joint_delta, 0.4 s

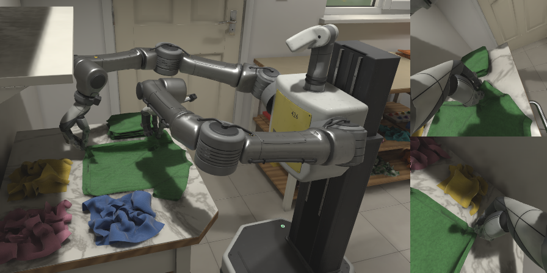R joints 95 44 -81 53 -89 76 -151, 773 -163 850, -28 0 -96, 96 -1 -28, 0, tips 19 52 131, 20 61 136, 6 55 133, -11 53 131. L joints 96 29 -72 88 -90 56 -166, 531 -176 851, 0 0 -100, -38 92 0, 0, tips 18 -46 132, 25 -62 135, 5 -61 135, -11 -56 131. Torso joints 476. Base. Camera 742 901 1457, -30 -82 -49, -95 31 5

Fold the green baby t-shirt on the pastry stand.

R508491500512490489526500t502520489i502478491m500496498 L494533509523513509488500t503475488i497518492m500509496r500501500 B500500500
